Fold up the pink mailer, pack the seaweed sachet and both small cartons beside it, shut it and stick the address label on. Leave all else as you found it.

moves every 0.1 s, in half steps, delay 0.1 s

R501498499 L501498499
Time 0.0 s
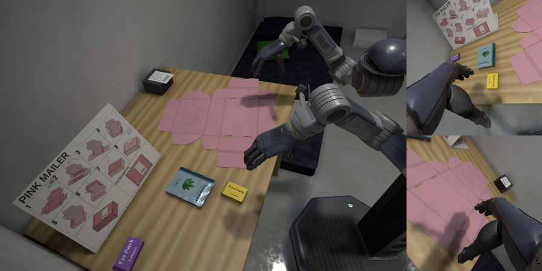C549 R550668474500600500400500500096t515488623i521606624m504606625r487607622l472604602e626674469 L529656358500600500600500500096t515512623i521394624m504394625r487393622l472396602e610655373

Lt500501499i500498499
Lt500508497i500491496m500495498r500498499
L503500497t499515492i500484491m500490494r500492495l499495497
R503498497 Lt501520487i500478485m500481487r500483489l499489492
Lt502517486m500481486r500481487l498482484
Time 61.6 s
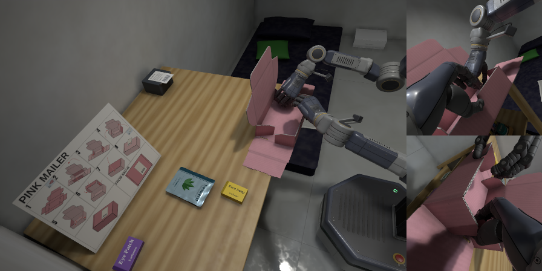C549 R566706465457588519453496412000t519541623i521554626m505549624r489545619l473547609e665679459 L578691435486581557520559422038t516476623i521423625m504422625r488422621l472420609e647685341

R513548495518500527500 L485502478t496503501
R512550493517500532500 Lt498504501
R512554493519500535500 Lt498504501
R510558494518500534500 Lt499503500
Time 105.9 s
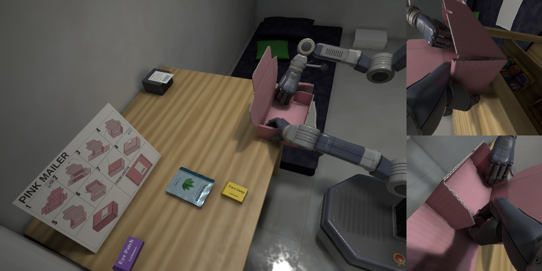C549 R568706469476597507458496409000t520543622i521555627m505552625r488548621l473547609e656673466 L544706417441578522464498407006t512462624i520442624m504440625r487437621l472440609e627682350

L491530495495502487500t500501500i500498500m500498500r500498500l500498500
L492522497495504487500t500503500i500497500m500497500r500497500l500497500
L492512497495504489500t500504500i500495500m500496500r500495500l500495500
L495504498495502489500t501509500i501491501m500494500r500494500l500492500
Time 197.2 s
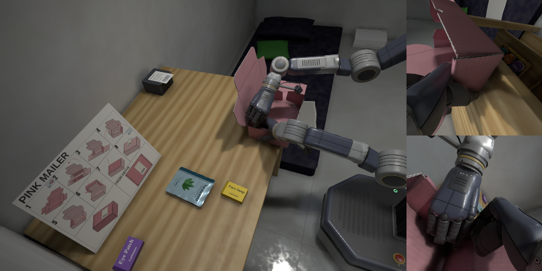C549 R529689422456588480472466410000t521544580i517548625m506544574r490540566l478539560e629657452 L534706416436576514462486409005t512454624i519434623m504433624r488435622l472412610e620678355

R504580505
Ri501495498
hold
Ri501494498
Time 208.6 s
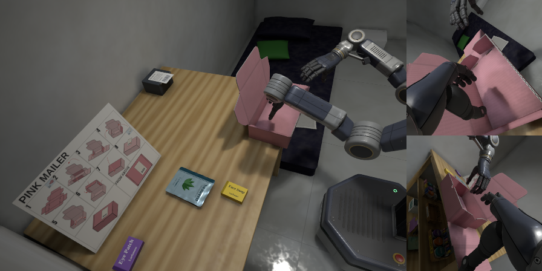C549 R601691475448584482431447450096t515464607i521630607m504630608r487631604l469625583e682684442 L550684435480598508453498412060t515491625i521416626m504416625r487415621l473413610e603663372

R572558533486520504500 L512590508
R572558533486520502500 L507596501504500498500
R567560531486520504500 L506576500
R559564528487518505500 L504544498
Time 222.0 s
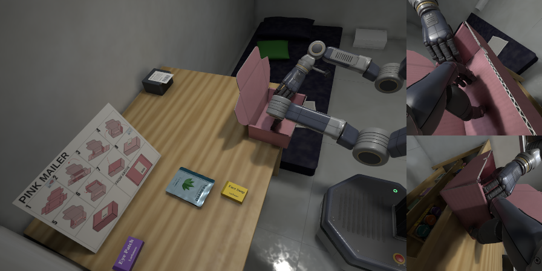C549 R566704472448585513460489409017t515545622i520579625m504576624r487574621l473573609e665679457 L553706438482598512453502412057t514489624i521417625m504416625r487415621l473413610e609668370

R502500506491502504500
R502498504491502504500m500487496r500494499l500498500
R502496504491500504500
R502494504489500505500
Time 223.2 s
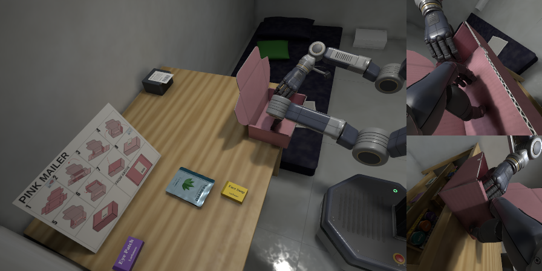C549 R566704472445583505459478411009t515547623i521571624m504571624r488571621l473573609e665679457 L553706438482598512453502412058t514489624i521417625m504416625r487415621l473413610e609668370

R502492504492498506500
R502490504490498506500
R502488506488500507500
R502486506486500508500
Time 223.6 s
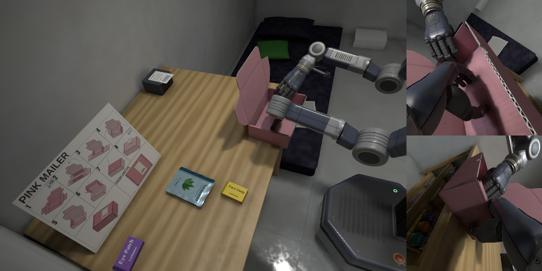C549 R566704472444583503460476412009t515546623i521570624m504570624r488571621l473573609e665679457 L553706438482598512453502412058t514489624i521417625m504416625r487415621l473413610e609668370

R500486506486498508500t507530482i499490498
R502484506487496510500
hold
R502488504492498506500
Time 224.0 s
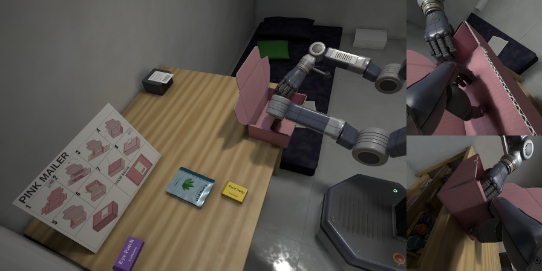C549 R566703473442582500460471413009t516545623i520569624m504569623r488571621l473573609e666679457 L552706438482598512453502412057t514488624i521415625m504416625r487415621l473413610e609668370

Rt506532481i500492499m500493497r500495499
hold
L501530493
hold
R501488502493498505500t505528485i500494499m500494498
R500490500504500498500t504521490i500499500m500496498l499498500
R500494500514502492500t503514494i500502501m500498499r499496499
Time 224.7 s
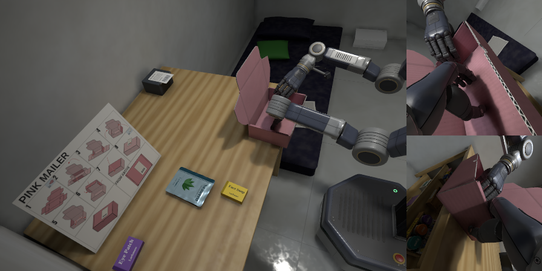C549 R566703473443582501459472413009t516545623i521569624m504570623r488571621l473573609e666679457 L552706438482598512453502412057t514488624i521415625m504416625r487415621l473413610e609668370

R499500498519504488500t503510496i500504501m500498499r499497499
R497504497521504487500t502507497m500498499l500499500
R496508495522506486500t501507498i501500500m500497500l500499500
R496512495522506486500t500506498i500497499r500499500l500499500
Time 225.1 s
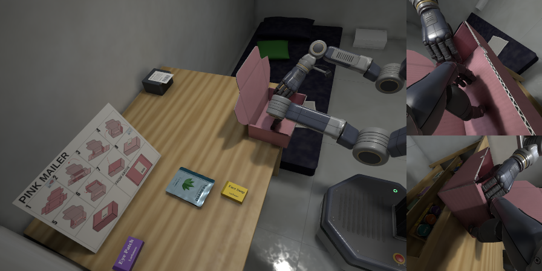C549 R566703473451586516455491411010t517546623i521573625m504571623r487570621l472572609e665679457 L553706438481598512453502412057t514488624i520416625m504416625r487415621l473413610e609668370

R498510496513504490500t500504499i500498499m500498501
hold
R498508501501500497500t501503499i500499500
R498508501m500498500
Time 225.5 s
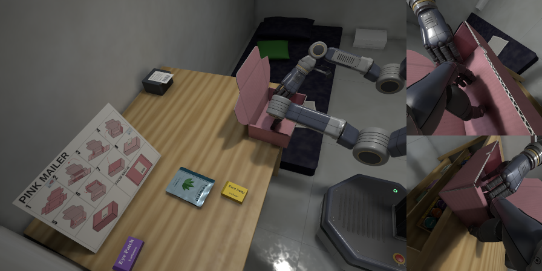C549 R566704473456586525452501412010t516546623i521572625m504571625r487570621l472571609e665679456 L553706438481598512453502412057t514488624i520416625m504416625r487415621l473413610e608668370

Rt501507497i500498500r501499500
Rt502519491i500491498m500494498r501498500l500499500
Rt504531483i500484496m500490497r501496499l500498500
R500506500494500502500t505532481i500483496r500495499
R500502500491500504500m501490497
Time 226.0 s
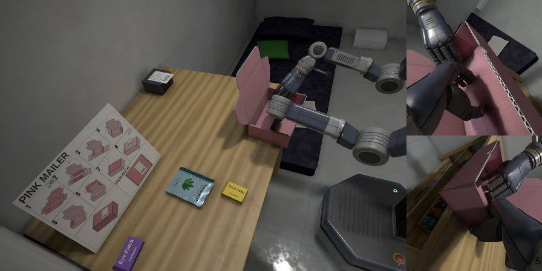C549 R566704473456586525452501412005t516550622i521569624m504569624r488570621l472570609e664679456 L553706438481598512453502412057t514488624i520416625m504416625r487415621l473413610e608668370

R498500496489498505500m501490497r500495499l500498500
R499498498489500505500
R499496498489500505500
R499494498490500506500t505529482i499487496
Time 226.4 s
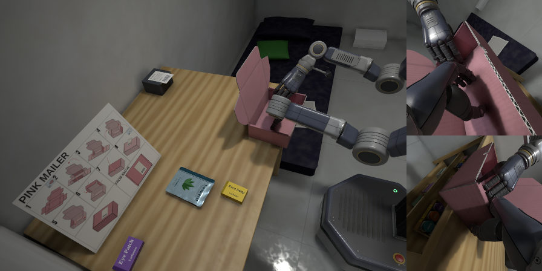C549 R566704473453586518453493412003t516550622i521568624m504569624r487570621l473571610e665679456 L552706438482598512453502412057t514488624i521416625m504416625r487415621l473413610e608668370

R499494498490500506500
R500492500490502506500
R499490498492502506500
hold
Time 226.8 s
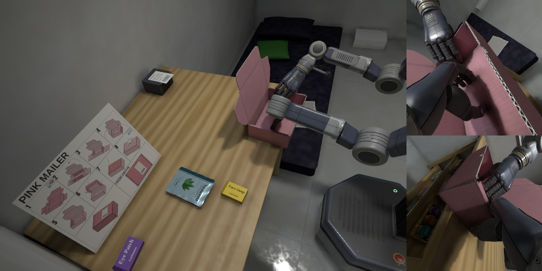C549 R566704473450586512454486412003t515550622i521568624m505569625r487570621l473572610e665679456 L552706438482598512453502412057t514488624i521416625m504416625r487415621l473413610e609668370

hold
R501494497506502504500
R503496497515502505500
R503498497518502506500
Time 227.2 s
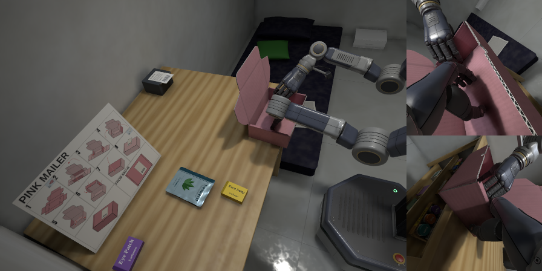C549 R566704473449585516454489412003t516550622i521568624m505569625r487570621l473572610e666680456 L552706438482598512453502412057t514488624i521416625m504416625r487415621l473413610e609668370

R503500497518502506500t505528483m500490495r501493498
R503502497518502506500
R503504497515502505500 L501526493
R504506498510502502500 L501512493
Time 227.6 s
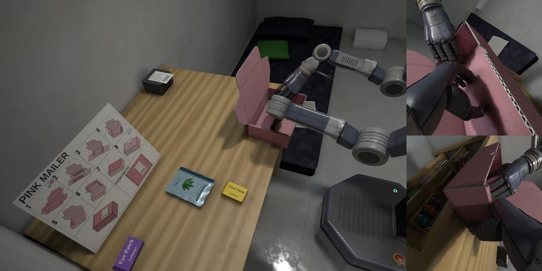C549 R566704473447580527453499412003t516550622i521569624m504569624r488569621l472570610e669681453 L552706438482598512453502412057t514488624i521416625m504416625r487415621l473413610e609668370

R504506498 L500490496497500499500e501498508
L502460510506502498500
L501430530514504498500
Rt504528484m500489496r500494498l501500500 L503422538519506499500t500502500i500499500
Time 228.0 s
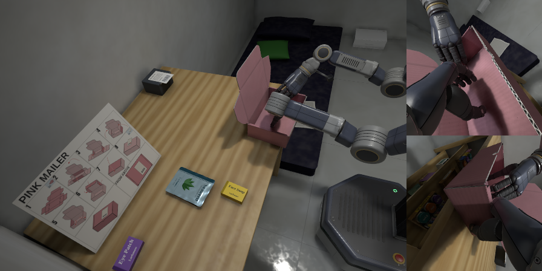C549 R566704474447579529453501412003t516550622i521569624m504569624r488569621l472569609e670682452 L552703439483598513453504412058t515489624i521416625m504416625r487415621l473413610e608668371

L502426536520506496500
L500454522514502496500t500501500
Rl500499500
hold
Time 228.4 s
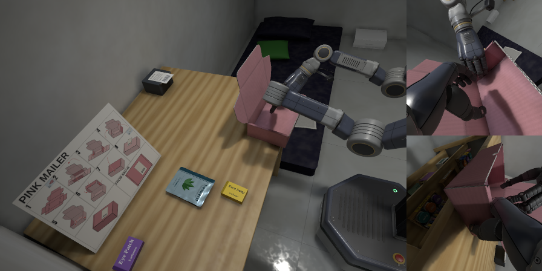C549 R566704474446579530453501412003t516550622i521569624m504569624r488568621l473569609e670682452 L553688447486595526450516415060t515491624i521416625m504416625r487415621l473413610e606664375

R501498497500500500500 L501498497
hold
R502502499
L502500499
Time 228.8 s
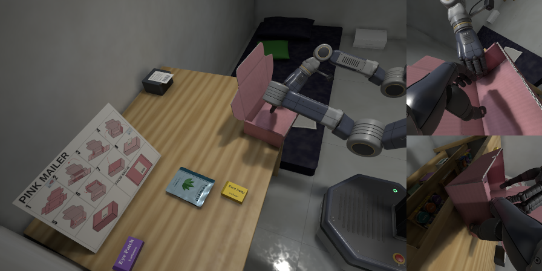C549 R566703473446579529453501412003t517551622i521570624m504569624r488568620l473568609e670681452 L553688447486595526450516415060t515491624i521416625m504416625r487415621l473413610e606664375

hold
Rt503526484i500484496m500489495l500501500 L502498499
R503510497 L500476511506502500500
R503518497501502502500 L500446526514504498500
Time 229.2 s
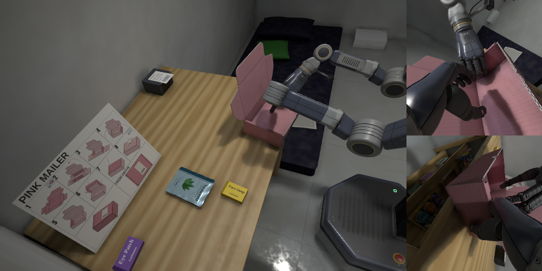C549 R566703474446579530453501412003t517551622i521570625m504569624r488568620l473569609e670681452 L553688447486595527450517415060t515491624i521416625m504416625r487415621l473413610e606664375

R505520496 L500452522514504498500
Ri499485496l500499500 L499480509
hold
hold
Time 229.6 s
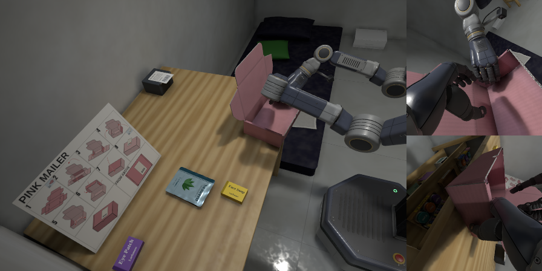C549 R566704473446579530452500413003t516551622i521569625m503569624r488568620l473569609e670681452 L552680451487593534448523418060t515491624i521416625m504416625r487415621l473413610e604661377

hold
hold
L504500498
L505498496
hold
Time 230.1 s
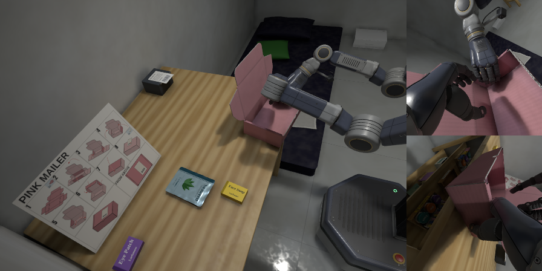C549 R566704473447579529452500413003t516551622i521569625m503569624r488568620l473568609e670681452 L553680451487593534449523418060t515491624i521416625m504416625r487415621l473413610e604661377

Rt503526485m501488495l500501500
L502498499
hold
hold
Rm501488494l500499500 Lt506497501i500495500m500499500
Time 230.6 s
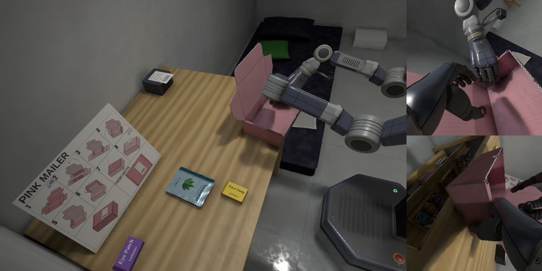C549 R566704473447579529452500413003t516551622i521569625m504568624r488568620l473569609e670681452 L553679451487593534449523418060t515491624i521416625m504416625r487415621l473413610e604661377

Lt532481499i501480497m500489501r500495501l499499499
Lt552457486i503462488m500467500r499477499l497493497
Lt549436467i505454478m500446488r497456489l493482492
Lt517428455i504463477m500446477r496452480l490470481
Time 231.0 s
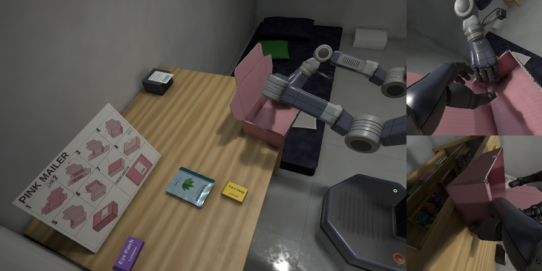C549 R566704473447579529452500413003t516551622i521569625m504568624r488568620l473568609e670681452 L553679451487593534449523418059t558464619i523387619m504393627r487400622l471409608e604661377

Lt489443461i503479484m500470483r497466479l491472479
Lt485470479i501492492m500489491r499490492l495486489
Lt492491494i499503503m500497498r500499499l498495495
Rt502525485l500501500 Lt497508507i493526520m500522514r500512509l499502502
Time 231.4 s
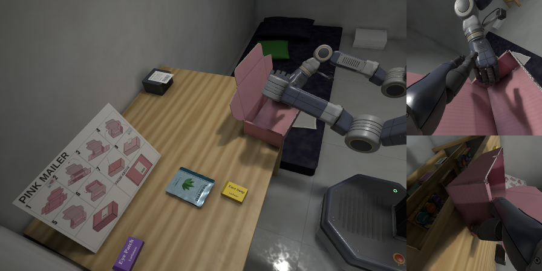C549 R566704473447579529452500413003t516551622i521569625m504568624r488568620l473568609e670681452 L553679451487593534449523418029t561399575i526358599m504352607r483361603l461380589e604661377

Lt492522513i490559529m500570516r502554517l502521512
Lt481536511i492580520m501599483r505590491l510562510
Rl500499500 Lt469544500i498570505m502577454r506582458l516577480
Lt471537493i502540496m502536456r508544450l513556461
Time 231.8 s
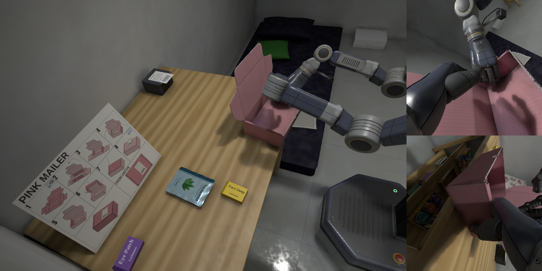C549 R566704473447579529452500413003t516551622i521569625m504568624r488568620l473569609e670681452 L553679451487593534449523418000t546424588i516427629m505439611r483437611l467423604e604661377

Lt482521494i501513497m501507480r503510471l509521462
Lt491509496i500503499m501502493
Li499498501m500500495r500500495l501499494
Rt502525486l500501500 L504502526503506501500t498502499i500499500
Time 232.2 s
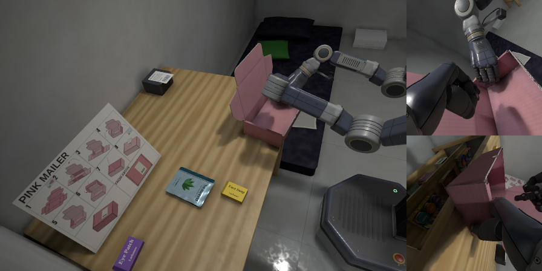C549 R566704473447579529452500413003t516551622i521569625m504568624r488568620l473568609e670681452 L553679451487593534449523418000t523453582i517451625m506457577r490460570l477462561e604661377

L509504568509514501500t499502499i500501500
L511508584512514502500
L511514578512512502500i500502499
Rm500487494l500499500 L513524562509508501500i500501500
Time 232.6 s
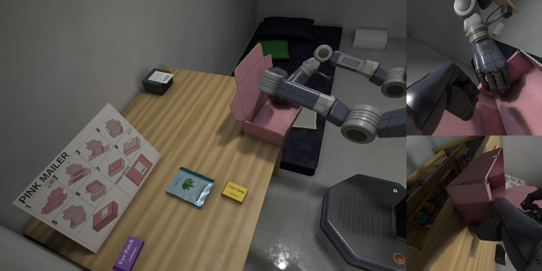C549 R566704473447579529452500413003t516551622i521569625m504568624r488568620l473569609e670681452 L555681465490591541441528424000t521455580i517451625m506456574r490460566l478461560e602655382

L510530546
L509524527504500498500i500501500
L505510511i500501500
hold
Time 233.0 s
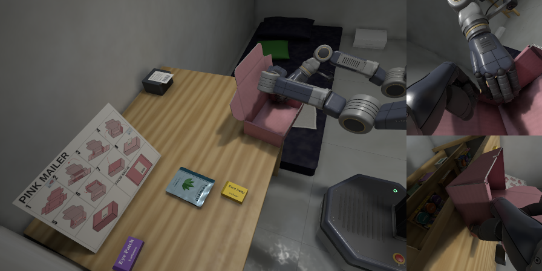C549 R566704473447579529452500412003t516551622i521569625m503568624r488568620l473568609e670681452 L557686474492589544440531427000t521456580i517452624m506456574r490460566l478461560e600649386

hold
Li500499500
hold
hold
L501504497
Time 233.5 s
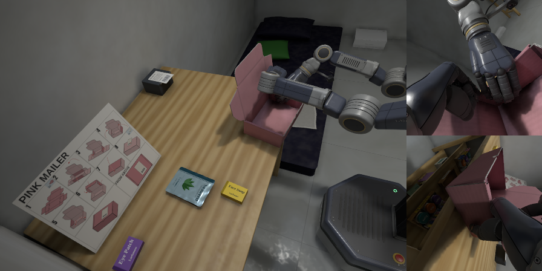C549 R566704473447579529452500413003t516551622i521569625m503568624r488568620l473568609e670681452 L557686474492589544440531427000t521456580i518454624m506456574r490460566l478461560e600649386

L502512499i500498501
L502516499
L502516499
R505516496505498502500 L503520497i499498501
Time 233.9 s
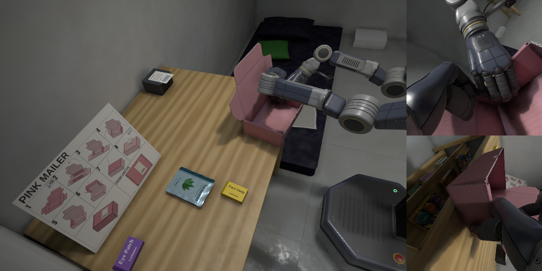C549 R566704474447580529451500413003t516551622i521569625m503568624r488567620l473568609e670681452 L556688475492589545440531427000t521456580i518453624m506456574r490460566l478461560e600649386

L503522497
L505524496
hold
hold
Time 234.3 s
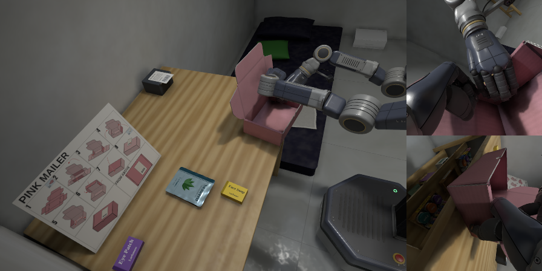C549 R566704474448580529452500413003t516550622i521569625m503568623r488567620l473568609e669681452 L556689475492588546440532427000t521456580i517451625m506456574r490460566l478461560e600649386

L504506498
L502490495
L500474489
L497464482
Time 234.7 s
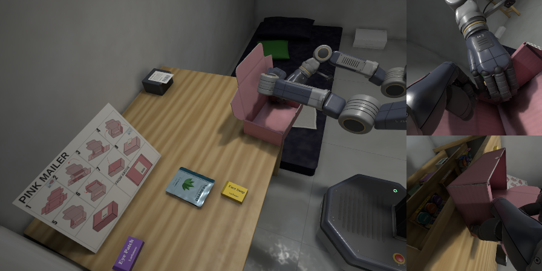C549 R566704473447580529452500412003t516550622i521569625m503568623r488567620l473568609e670681452 L556687474492589544440531427000t521456580i517452624m506456574r490460566l478461560e600649386

L498476486i500499500
R503514497
hold
Li500498501
